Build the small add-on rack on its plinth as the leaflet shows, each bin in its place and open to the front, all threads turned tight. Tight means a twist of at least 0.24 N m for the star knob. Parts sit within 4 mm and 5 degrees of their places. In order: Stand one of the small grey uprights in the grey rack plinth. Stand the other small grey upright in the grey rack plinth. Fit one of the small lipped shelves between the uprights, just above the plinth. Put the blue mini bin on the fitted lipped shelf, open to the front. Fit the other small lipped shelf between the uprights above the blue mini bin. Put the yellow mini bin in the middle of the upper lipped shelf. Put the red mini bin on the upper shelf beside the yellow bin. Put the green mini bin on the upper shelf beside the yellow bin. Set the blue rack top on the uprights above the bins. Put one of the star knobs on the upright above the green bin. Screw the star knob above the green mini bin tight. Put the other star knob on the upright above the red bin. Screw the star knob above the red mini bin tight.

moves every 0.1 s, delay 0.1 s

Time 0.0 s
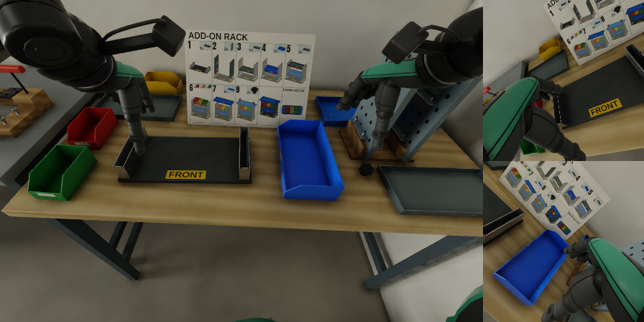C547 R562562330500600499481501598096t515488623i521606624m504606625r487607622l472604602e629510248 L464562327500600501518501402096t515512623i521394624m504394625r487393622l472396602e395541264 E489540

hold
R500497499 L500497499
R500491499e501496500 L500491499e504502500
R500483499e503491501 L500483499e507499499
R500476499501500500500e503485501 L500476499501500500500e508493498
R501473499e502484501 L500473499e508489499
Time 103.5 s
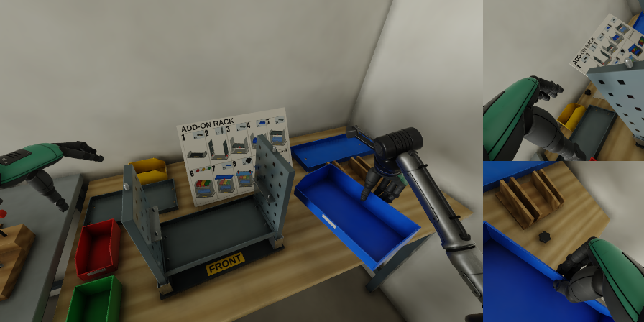C539 R593615348481598489580522556000t516537624i522551626m504551624r487549621l473549609e598592263 L420580331512592537472539412096t515512623i521394624m504394625r487393622l472396602e411600230 E500538

R495511447499482502500
R488516450498482502500
R482519453498481501500
R474522457499481501500
R469522461499481501500
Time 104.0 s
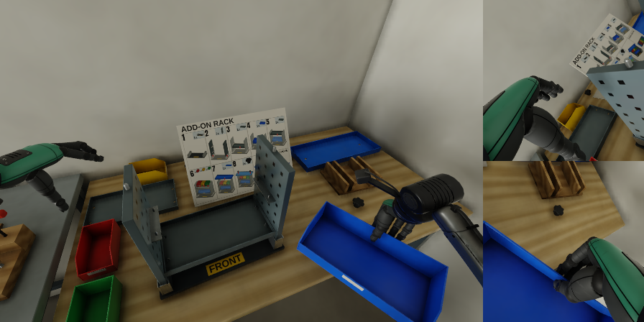C539 R588622322485597483557523579000t516537624i522551626m504551624r487549621l473549609e606595236 L420580332512592537472539412096t515512623i521394624m504394625r487393622l472396602e411600230 E500538

R463520467499480501500
R458518472499480500500
R453515478499480500500
R450512483498481501500
R448508489499481501500
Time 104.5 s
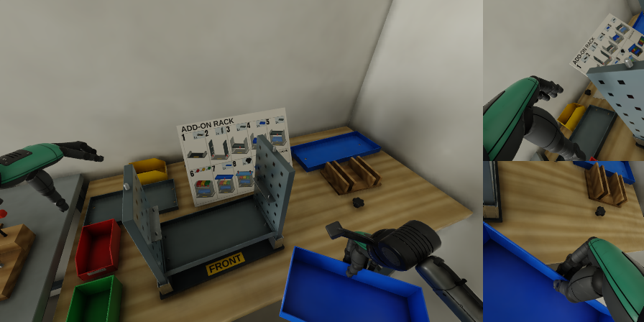C539 R567632307492597478527524593000t516537624i522551626m504551624r487549621l473549609e606594221 L420580332512592537472539412096t515512623i521394624m504394625r487393622l472396602e412600230 E500538

R446504494499482501500
R445500498499483501500
R446497501499484501500
R446494504499484501500
R446492507499484500500
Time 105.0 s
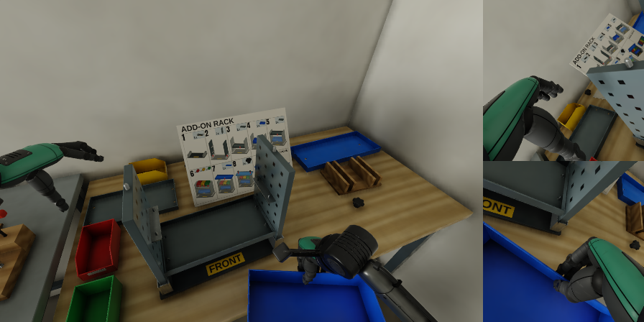C539 R540633305499597475497525597000t516537624i522551626m504551624r487549621l473549609e599600231 L420580331512592537472539412096t515512623i521394624m504394625r487393622l472396602e412600230 E500538

R446489510500485500500
R447487511500486501500
R448485512499486501500
R451484513499487500500
R453483514500488501500
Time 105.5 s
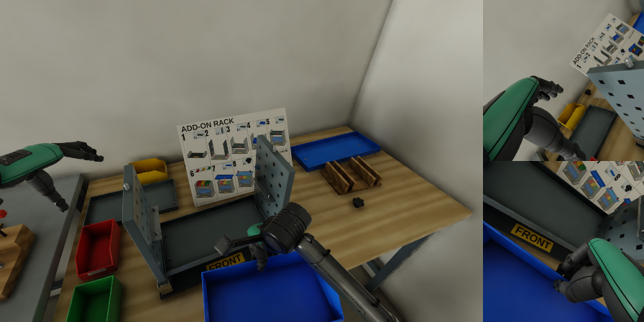C539 R513627311506597475471526592000t516537624i522551626m504551624r487549621l473549609e582605249 L420580331512592537472539412096t515512623i521394624m504394625r487393622l472396602e412600230 E500538

R457484514500489501500e472491536
R466487511500492501500e485487535
R478490508500495500500e494486528
R490495504e498492515
hold
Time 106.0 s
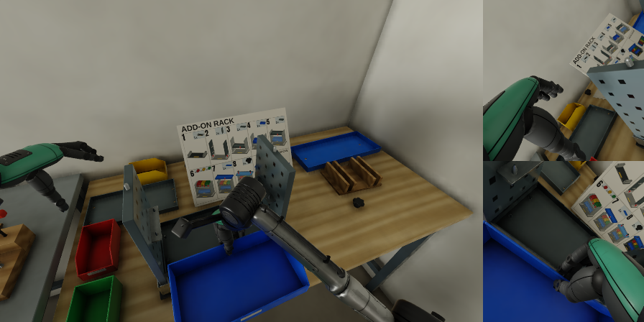C539 R496621316510597476458526587000t516537624i522551626m504551624r487549621l473549609e570601266 L420580331512592537472539412096t515512623i521394624m504394625r487393622l472396602e412600230 E500538

hold
hold
R497499507499500501500e501494508
R494500516499500502500e502488517
R490500527e500482526
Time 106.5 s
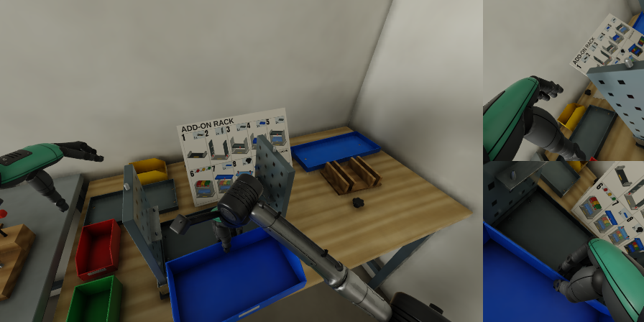C539 R495621318508597476458526587000t516537624i522551626m504551624r487549621l473549609e570600269 L420580332512592537472539412096t515512623i521394624m504394625r487393622l472396602e412600230 E500538

R488500533e493481527
R486498537e484483524
R485498537e479485520
R485499537
R485499537
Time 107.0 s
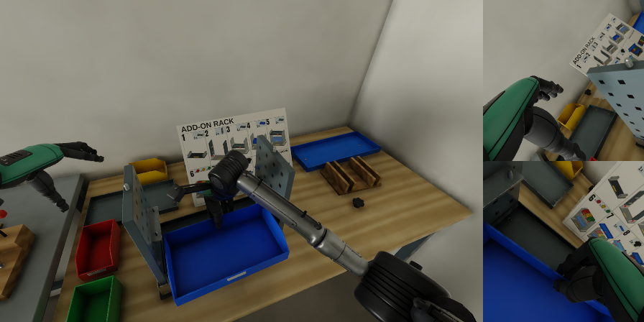C539 R488621336508596475457526587000t516537624i522551626m504551624r487549621l473549609e565591281 L420580331512592537472539412096t515512623i521394624m504394625r487393622l472396602e412600230 E500538

R486498537
R486498536
R488499530e481478515
R491499522e488479514
R496498512t500518493i498489495e495487509
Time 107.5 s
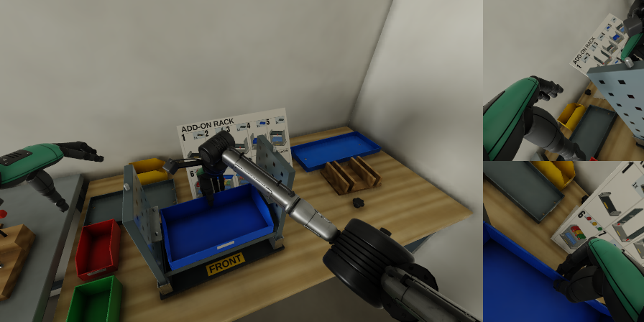C539 R481622353508596475458526587000t516537624i522551626m504551624r487549621l473549609e553581289 L420580331512592537472539412096t515512623i521394624m504394625r487393622l472396602e412600230 E500538

hold
R500499499
hold
hold
hold
R499498499501499501500
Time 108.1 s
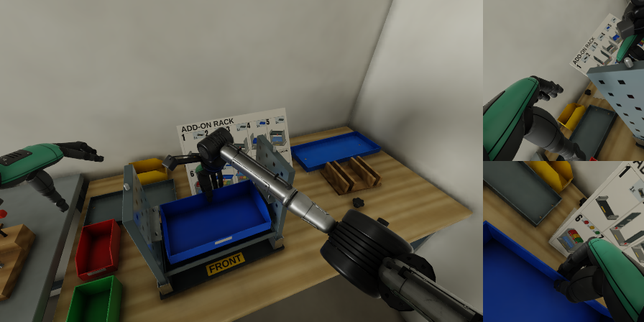C539 R480621355508597475457525587000t515538624i520551625m504551624r487549621l473549609e551578291 L420580331512592537472539412096t515512623i521394624m504394625r487393622l472396602e412600230 E500538

R498497498503498502500
R499499498504499502500
R500502498503500502500
R500505499502500501500
R500507499
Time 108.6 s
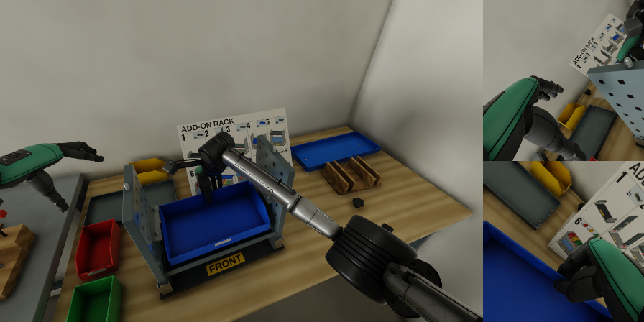C539 R479622355505598480456520587000t515538624i520551625m504551624r487549621l473549609e554580290 L420580332512592537472539412096t515512623i521394624m504394625r487393622l472396602e412600230 E500538

R501506497
R502505495
R502505496499500499500
R501506499497500499500
R499508502496500499500
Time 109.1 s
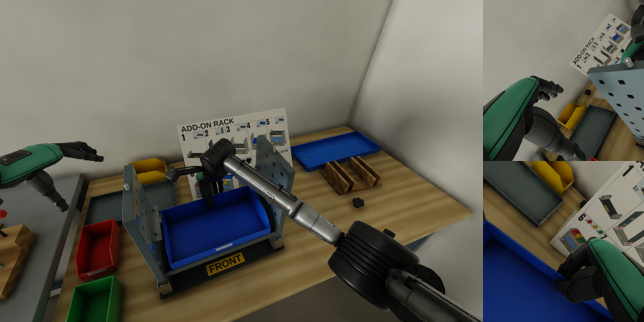C539 R480625354506598480456520587000t515538624i520552625m504551624r487549621l473549609e555582289 L420580332512592537472539412096t515512623i521394624m504394625r487393622l472396602e412600230 E500538

R498510503496500498500e494491505
R498509503497500498500e496490506
R500506502497500499500e497492505
Re498496502
R500500500
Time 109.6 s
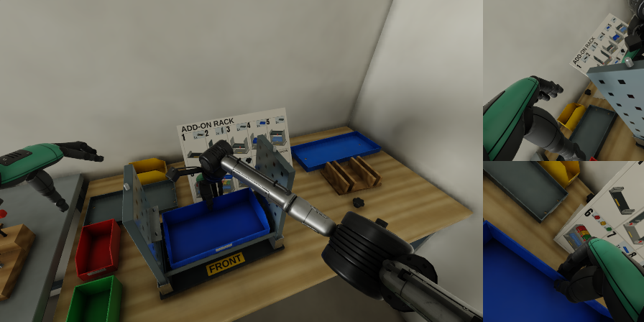C539 R480630355508596474456526586000t515538624i520551625m504551624r487549621l473549609e552579291 L420580331512592537472539412096t515512623i521394624m504394625r487393622l472396602e412600230 E500538

Ri500490496
hold
Rt500514495i500492497m501499499
Rt500505499i500497499m500499500r500499500
Rt500499500i500501500m500501500r500501500l500501500e503497503
Rt500499500r500502500l500502500
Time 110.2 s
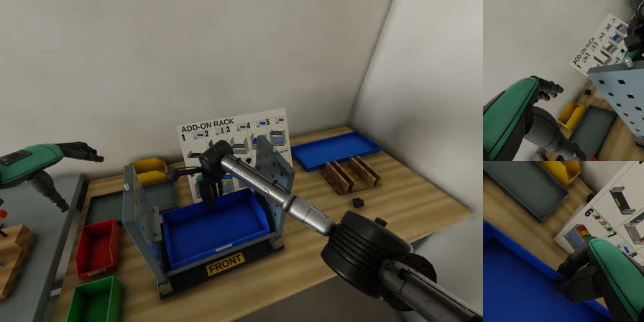C539 R479630355507596474456526586000t515536625i520552626m504551624r487549622l473549609e552578291 L420580332512592537472539412096t515512623i521394624m504394625r487393622l472396602e412600230 E500538

Rt500499500i499502500m500502500r500503500l500503500
Rt500498500i499503500m500503500r500503500l500503500
Rt500495499i500508500m500507500r500507500l500505500
Rt500492500i501511500m500511501r500510500l499512500
Rt500495500r500509500l500510500
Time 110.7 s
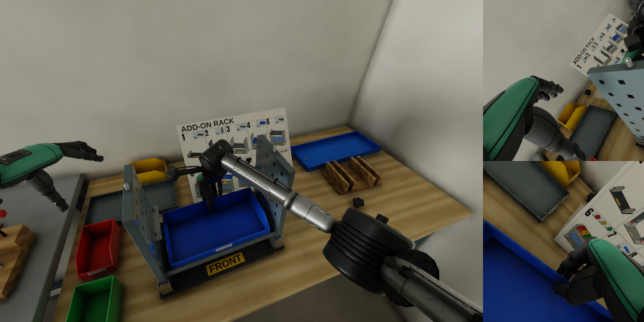C539 R479630355508596474456527586010t515532624i519558626m504557624r487556621l473555609e552577292 L420580331512592537472539412096t515512623i521394624m504394625r487393622l472396602e412600230 E500538

Ri501505500r500508500l500507500
Rl500506500
Rm500501500l500504500
hold
hold
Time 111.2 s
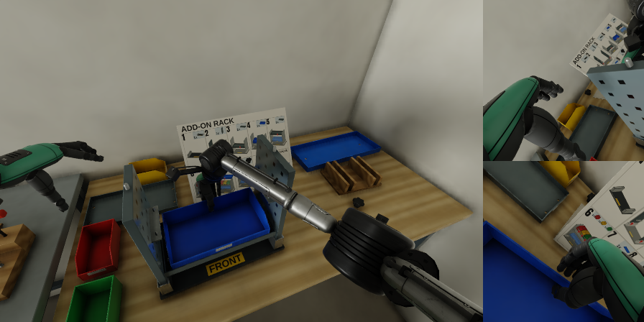C539 R479630355508596474456527586022t515528625i521565626m504565625r487565621l473567609e552577292 L420580331512592537472539412096t515512623i521394624m504394625r487393622l472396602e412600230 E500538

R500498500e503496502
R500491500e504494504
R501483500e504493504
R501476500
R500472500
R500475499
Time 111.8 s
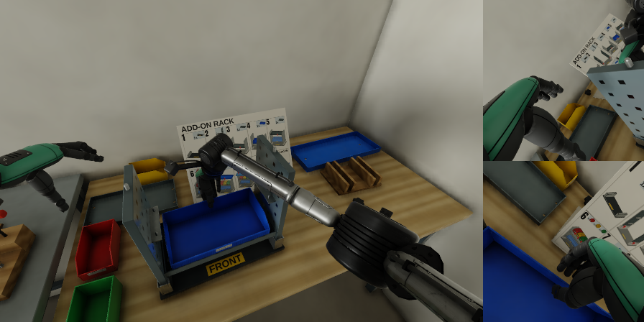C539 R480624355508596474456526586022t515528625i521565626m504565625r487565621l473567609e554575293 L420580332512592537472539412096t515512623i521394624m504394625r487393622l472396602e412600230 E500538

R500481499
R500490500
hold
hold
hold
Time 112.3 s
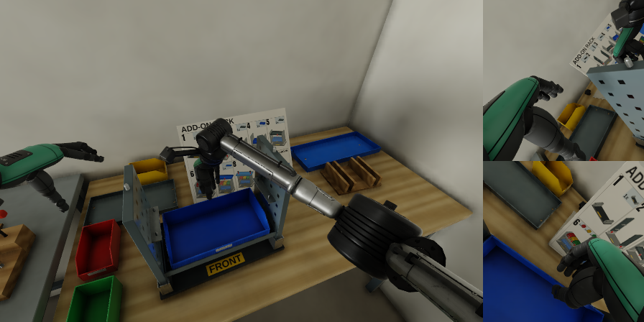C539 R479616355508596474456527586022t515528625i521565626m504565625r487565621l473567609e554573295 L420580332512592537472539412096t515512623i521394624m504394625r487393622l472396602e412600230 E500538

hold
L496501508499498500500t500495501i500505501m500506500r500506500l500504502
L491504518498495501500t500489501i500511501m500511500r500511500l500508504
L485507531497492501500t500489501i500512501m500512500r500512500
L481511540495489501500t500487500i500512500m500512500r500512500l500505502
L479514548494485501500t500488500i500511500m500512500r500512500l501506503
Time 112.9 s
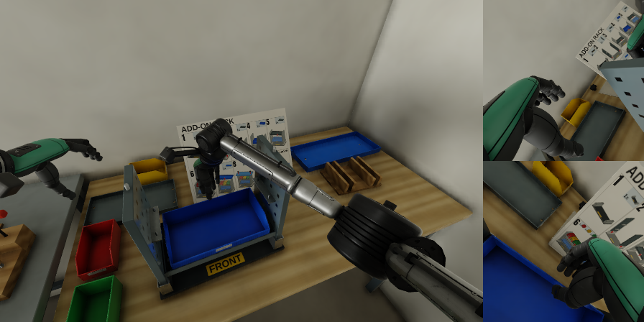C539 R479616355508596474456527586022t515528625i521565626m504565625r487565621l473567609e554573295 L416583341509594534479535409080t515501624i521407626m504406625r488405622l472403606e409598235 E500538

L479518553492482502500t500488500i500511500m500512500r500512500l501510503e498489543
L483523554491479501500t500488500i500511500m500512500r500512500l500514502e506490547
L489530552489476500500t500489500i500511500m500512500r500512500l500515501
L498540542487474499500t500490500i500512500m500512500r500512500l500512500
L505549530485475498500t500491500i500512500m500512500r500512500l500512500
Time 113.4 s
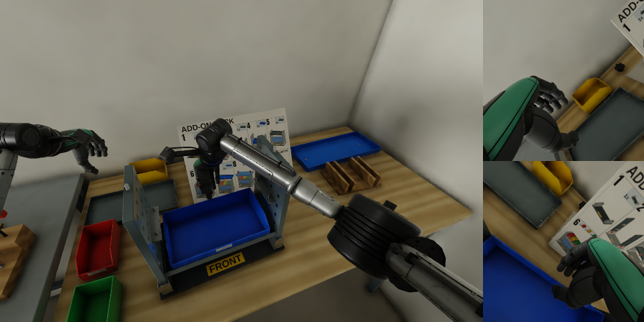C539 R479616355508596474456527586022t515528625i521565626m504565625r487565621l473567609e554573295 L407595366499598518512518402043t515482624i521425626m504425625r488425622l472421609e410592257 E500538

L510555513485480498500t500491500i500506500m500505500r500505500l500505500
L510557498487486497500t500497500i500505500m500504500r500504500l500505500
L508559486489493496500t500496500m500502500l500503500
L504558481490498496500t500498499i500503499l500503500
R500499499 L500552480491501497500t501490498i500505499m500503499
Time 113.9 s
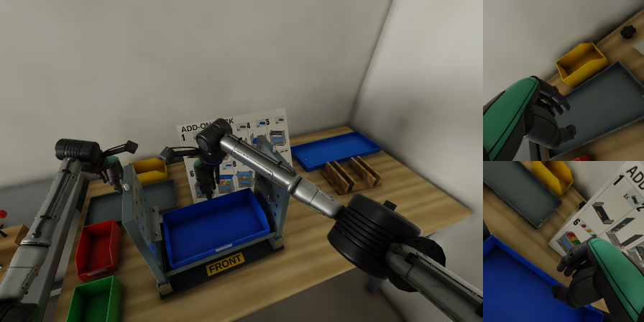C539 R479616355508596474456527586022t515528625i521565626m504565625r487565621l473567609e554573295 L411624368503600494537493407024t515473625i521435626m504434625r488434622l472432609e419594266 E500538

L498544482493503498500t500499500i500501500m500501500
L497533486496504498500i500498501
L497522490497503499500t499503501i500497500m500499500
L498510495
hold
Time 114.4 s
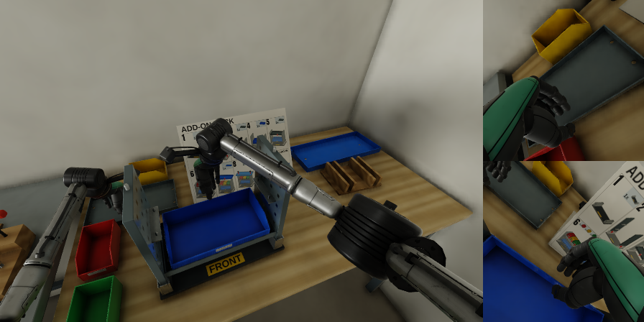C539 R480616355508596474456527586022t515528625i521565626m504565625r487565621l473567609e554573295 L410642361506599484533483407021t515471624i521436625m504435625r488434622l472432609e419597261 E500538

hold
hold
L502505504501500499500
L503511507502500499500
L503518506
L501521503
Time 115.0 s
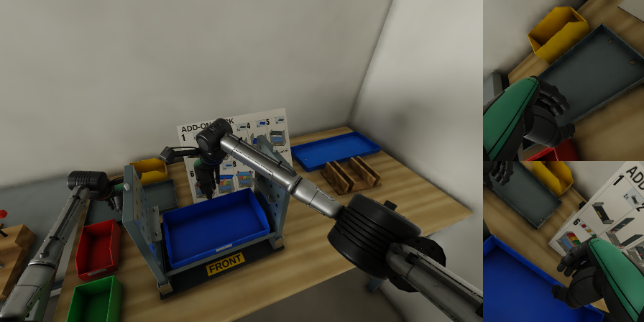C539 R480616355508596474456527586022t515528625i521565626m504565625r487565621l473567609e554573295 L411645362506599485533484407021t515471624i521435625m504435625r488434622l472432609e420597261 E500538

L500520500
L500515499
L500509499
hold
hold
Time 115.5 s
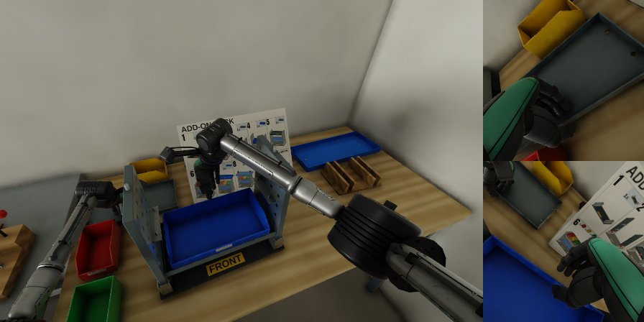C539 R480616355508596474456527586022t515528625i521565626m504565625r487565621l473567609e554573295 L411653363506599485533484407021t515471624i521435625m504435625r488434622l472432609e422597262 E500538

hold
L499500503503500501500
L497500507507500502500i500500501
L496501509509500503500
L496501508509499503500
L498501505508499502500
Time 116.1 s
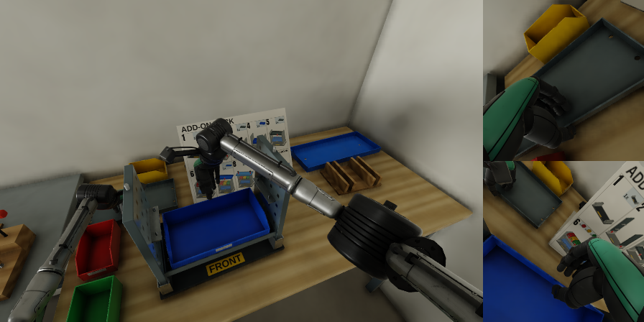C539 R480616355508596474456527586022t515528625i521565626m504565625r487565621l473567609e554573295 L410653366503600495533494406024t515474625i521436626m504435625r488434622l472432609e422598261 E500538

L499501502506500502500t500496499
L501501497t501495499
L502501494
L502500494t501496499i500500499
Lt500499500
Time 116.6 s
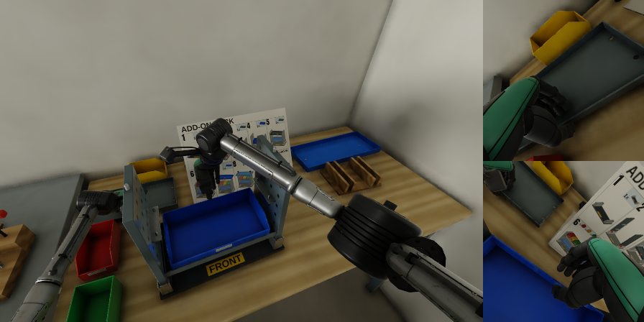C539 R480616355508596474456527586022t515528625i521565626m504565625r487565621l473567609e554573295 L410654366501600502533501406020t515470624i521435626m504435625r488434622l472432609e423600257 E500538

L500500499t500501500
hold
Lt500502500
hold
Lt500496500i500503500m500504500r500505500l500505500
Lt500496500
Li500504500m500504500r500505500l500505500
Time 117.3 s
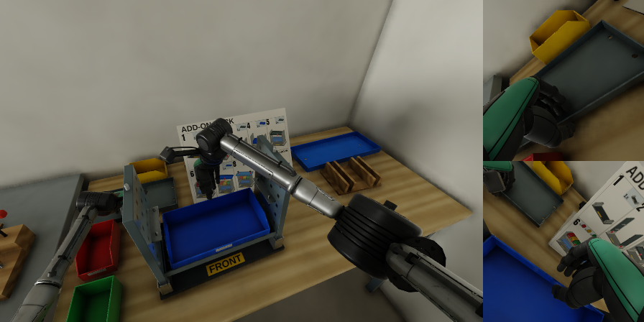C539 R480616355508596474456527586022t515528625i521565626m504565625r487565621l473567609e554573295 L410654365501600501533501406017t515469624i521437625m504437625r488437622l472435609e422600256 E500538

Lt500497500i500504500m500505500r500505500l500505500
Lt500497500r500505500l500505500
Lt500497500i500504500m500505500r500506500l500506500
Lt500502500i500504500m500505500r500506500l500506500
Li500504500m500505500r500505500
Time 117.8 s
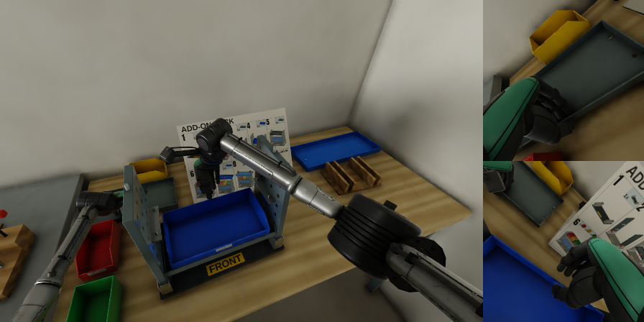C539 R480616355508596474456527586022t515528625i521565626m504565625r487565621l473567609e554573295 L410654365501600501533501406008t515466624i521443625m504444625r488445622l472443609e422600256 E500538

Li500504500m500505500
Li500504500m500503500
Lt500498500i500501500m500500499
Lt501482495i499507497m500504498
Lt504466486i499515493m501508496
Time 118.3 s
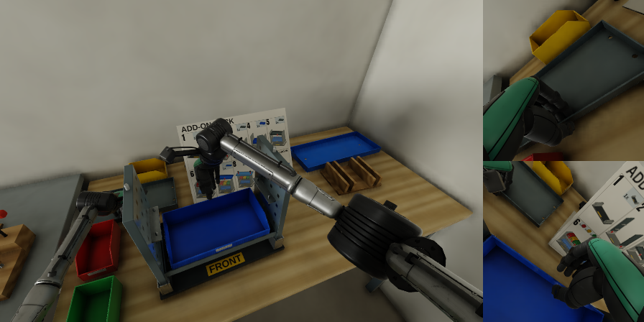C539 R480616355508596474456527586022t515528625i521565626m504565625r487565621l473567609e554573295 L410654365501600501533501406004t515467624i521448625m504449625r488449622l472447609e422600256 E500538

Lt506459477i499520489m501511494r500504500l500504500
Lt505463478m501512493r501508496
Lt505463478i497520489m500514492r502509496l501504500
Lt505463479m500514493r502509495
Lm503513493r502508496
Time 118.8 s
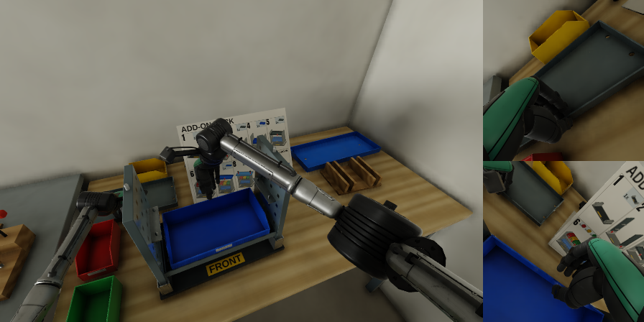C539 R480616355508596474456527586022t515528625i521565626m504565625r487565621l473567609e554573295 L410654365501600501533501406000t515461623i521450624m502450625r488450622l472451610e422600256 E500538

L500495499
L500487498
L500479498
L500475497
L501473497
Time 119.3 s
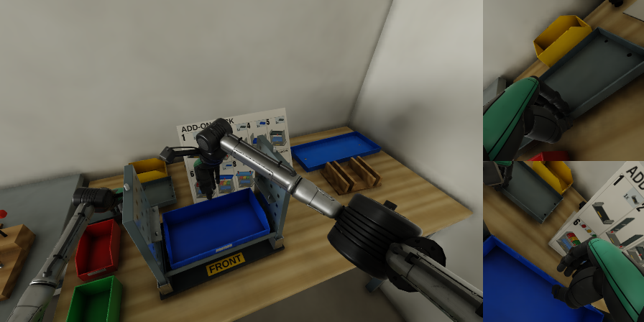C539 R480616355508596474456527586022t515528625i521565626m504565625r487565621l473567609e554573295 L410649365501600501533501406000t516461623i521449624m503450625r488450622l473451609e422600255 E500538

L501473497
L500473497501500500500t504464479i498522488m502514492r501506497
L500473497
L501473497
L501473497t503467481i498525487m501515491
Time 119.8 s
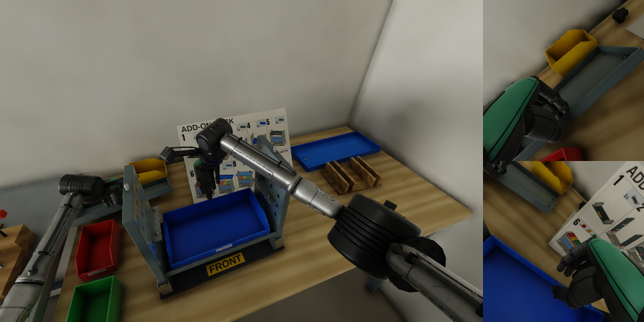C539 R480616355508596474456527586022t515528625i521565626m504565625r487565621l473567609e554573295 L410636363502600502533501406000t517459622i521447625m505450626r488450622l473451609e419599254 E500538

L501473497
L501472497i498527485
L501474498
L500478498
L500484498
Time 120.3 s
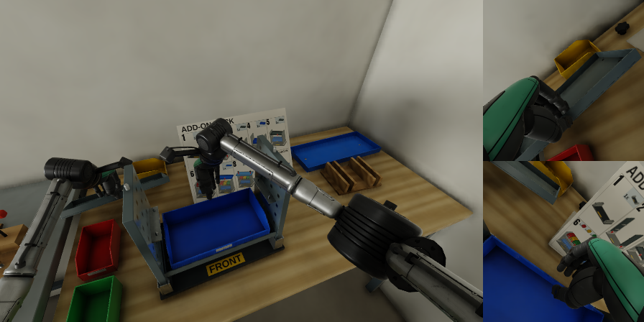C539 R480616355508596474456527586022t515528625i521565626m504565625r487565621l473567609e554573295 L410623362502600502533501406000t517459622i521446626m503450625r489452621l473451609e417598255 E500538

hold
hold
Lt502468482i498528485m502515490r500504498
hold
R501494497501500500500 L500492502501500501500
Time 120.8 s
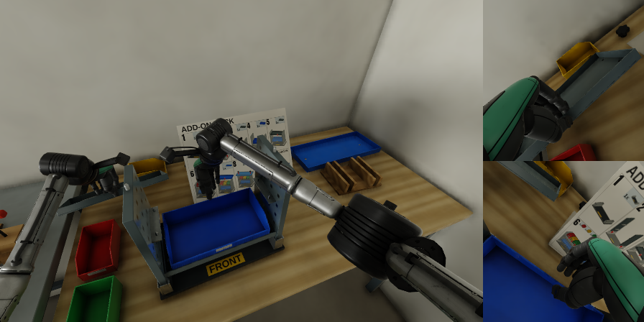C539 R480616355508596474456527586022t515528625i521565626m504565625r487565621l473567609e554573295 L410621361502600501533501406000t517459622i521446626m504450625r488452621l473451609e417597256 E500538

R503484493502500500500 L499483507502499501500
R506470488503500501500 L498472512503498501500
R510457483503500502500 L498464516503497502500
R515447479503500502500 L498458518503496502500
R520440478504500502500e528485507 L499455518503496502500
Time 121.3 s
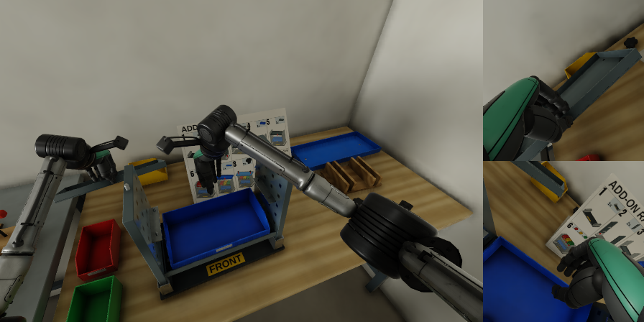C539 R482603350506597478456522587022t515528625i521565626m504565625r487565621l473567609e559573295 L409609367500600504536503407000t517459622i521446626m505450625r488452621l473451609e417595261 E500538

R525438479505500502500e534477509 L500455517503497502500t501468483i498528484
R531439480505500502500e534478506 L501455516503497502500
R537442482505500502500e532484501 L502454514504497502500
R542445484506500503500e533486498 L504454511504497502500
R548450487506500503500 L506454508504498503500
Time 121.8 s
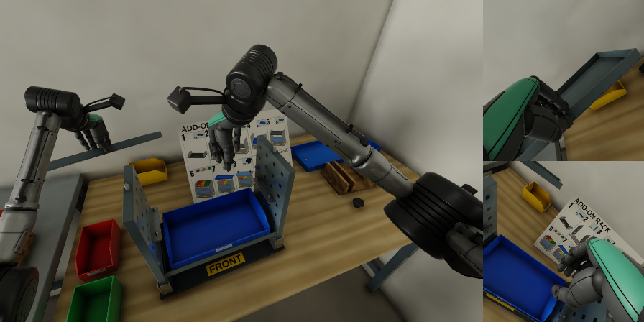C539 R497573340502599488455511589022t515528625i521565626m504565625r487565621l473567609e575564297 L409587375497600508541508409000t517460623i521446626m505450625r488452621l473451609e417585275 E500538

R555456490506500503500 L508454506503499503500
R560462494507500503500 L510452502504500503500
R565469496507500503500 L513453498504500502500t500468483
R568478498507500503500 L516456492504501503500
R570486500508501503500 L519459486504501503500
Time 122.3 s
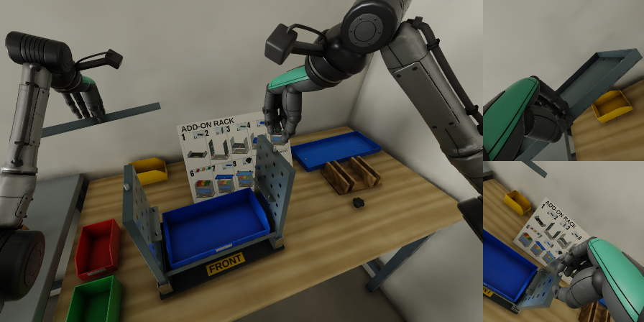C539 R526553337496600501455497589022t515528625i521565626m504565625r487565621l473567609e597560290 L414564377494599513542514411000t517460623i521446626m505450625r488452621l473451609e419576284 E500538

R570494501508501503500 L522463479505502503500m501516489
R570502501508502503500 L524468474505504503500
R565508501508502503500e534511446 L525476469504505503500
R556513500507502502500e525512449 L526483464504505503500
R546516500506502502500e517510454 L525489463503505502500
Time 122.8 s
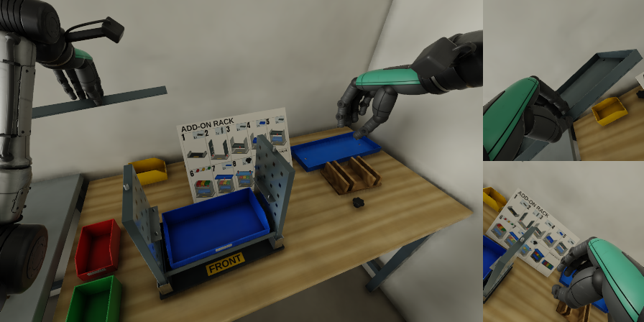C539 R560553339490598516458481589022t515528625i521565626m504565625r487565621l473567609e619564266 L425549365490597520536523410000t517460623i521447625m503451625r488452621l473451609e419574286 E500538

R539517499505503501500e512510459 L523494463503505502500t499469484i498528484m502516489
R536521497506503501500e504518461 L521497465503505501500
R537529494507504502500e494532459 L519500468502505501500e487506488
R537537490507505502500 L516501472502504501500e473495485
R533542485507506502500 L512501476502503501500e470491485
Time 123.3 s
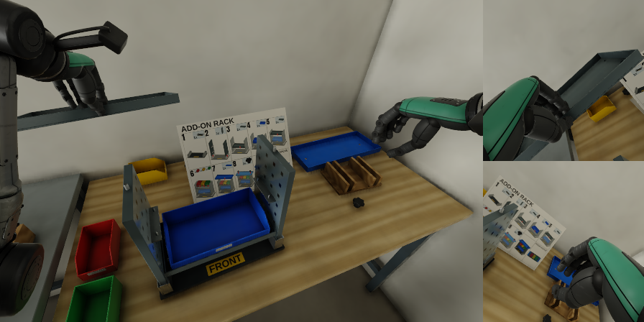C539 R581565339488595528464470588022t515528625i521565626m504565625r487565621l473567609e623574244 L436547348489596526528528408000t517460623i521447625m504450625r488452621l473451609e418579281 E500538

R525539484507506502500 L508502483501502501500e479493489
R516531486505505501500 L504501492e491496495
R508519491503503500500 L501499498e497498499
R502509496 Le499500500
hold
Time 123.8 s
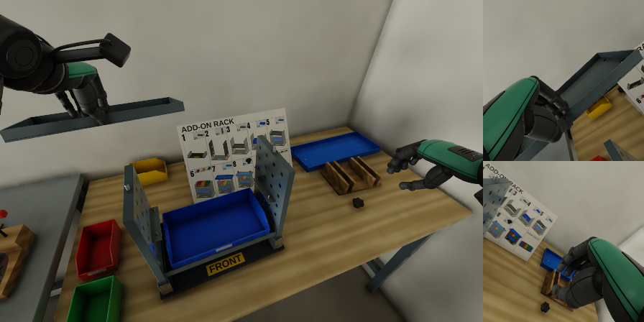C539 R590580333488592538472460587022t515528625i521565626m504565625r487565621l473567609e612590225 L439548343489596526526528408000t517460623i521447625m504450625r488451621l473451609e409577277 E500538

hold
hold
Lt498469484m501517488r500503499
hold
R500500499
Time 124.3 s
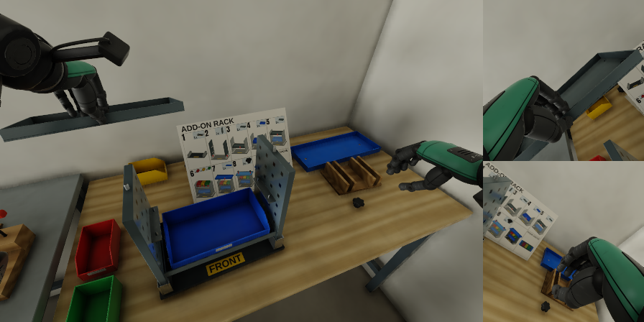C539 R590580333488592538472461587022t515528625i521565626m504565625r487565621l473567609e612590224 L439548343489596526526528408000t516460623i521447625m504451625r487451622l473451609e409577277 E500538

Li498529483r501505498
hold
hold
B498499500
B492497500
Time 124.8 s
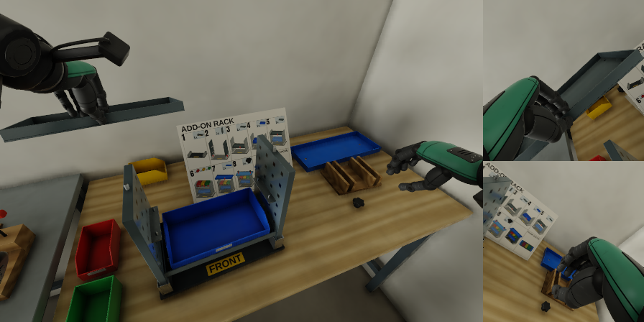C539 R590580333488592538472461587022t515528625i521565626m504565625r487565621l473567609e611590224 L439548343489596526526528408000t516460623i521447625m504451625r487452622l473451609e409577277 E500538

R500499498 B482494500
B472490500
B463486500
B456484500
B450482500
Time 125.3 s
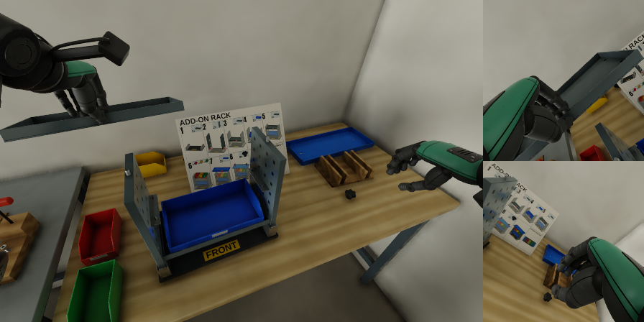C539 R590580333488592537472461588022t515528625i521565626m504565625r487565621l473567609e611590226 L439548343489596526526528407000t516460623i521447625m504451625r487452622l473451609e409577279 E500538

B445480500
B442479500
B440478500
Lm501518487 B441478500
B442479500
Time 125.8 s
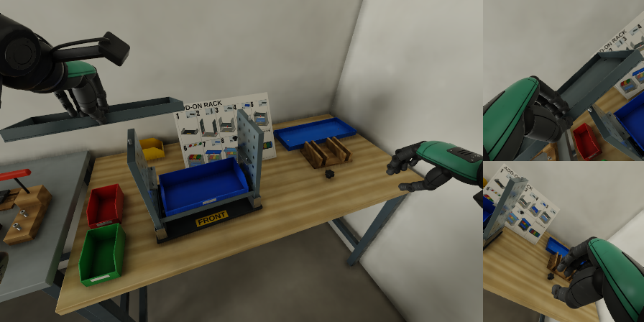C539 R590580333488592537472461587022t515528625i521565626m504565625r487565621l473567609e610590227 L439548343489596526526528408000t516460623i521447625m504451625r487452622l473451609e408577280 E500538

B445480500
B450482500
B457484500
B465487500
B473490500
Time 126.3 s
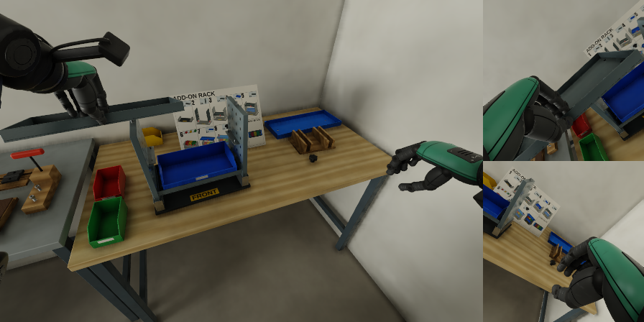C539 R590580333488592538472460587022t515528625i521565626m504565625r487565621l473567609e610590227 L439548343489596526526528408000t516460623i521447625m504451625r487452622l473451609e408577280 E500538

B482494500
hold
hold
hold
hold
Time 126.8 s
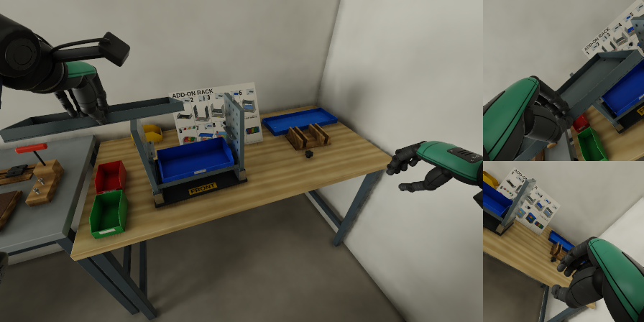C539 R590580333488592538472460587022t515528625i521565626m504565625r487565621l473567609e611590224 L439548343489596526526528408000t516460623i521447625m504451625r487452622l473451609e410577277 E500538

hold
hold
hold
Li498530482m501518486
hold
